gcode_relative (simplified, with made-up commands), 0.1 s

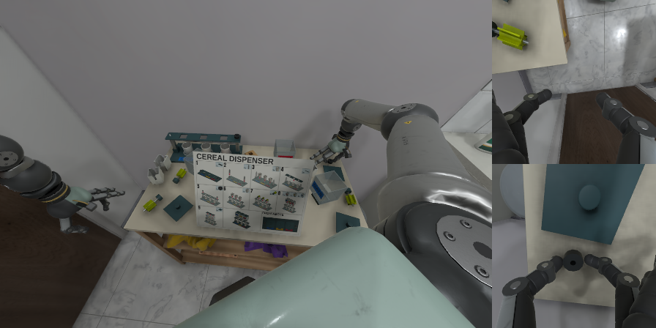R 479 -698 20, -1 0 -100, 28 96 0, 28, tips 0 -24 144, 23 102 129, 0 22 146, -23 100 131. L 554 332 125, 0 0 -100, -74 68 0, 60, tips 0 40 145, 23 -103 129, 0 -38 147, -23 -102 129. Base. Head -25 48. Camera 126 -34 661, 60 -28 -75, -42 -91 0

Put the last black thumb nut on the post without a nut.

T1 G91 G1 X0.0 Y0.0 Z0.0 A0.0 B0.0 C0.0 S21.1
T1 M100 (thumb) 0.0 1.0 0.0
T1 M100 (middle) 0.0 -1.1 0.0
T2 G91 G1 X0.0 Y0.0 Z0.0 A0.0 B0.0 C0.0 S61.4
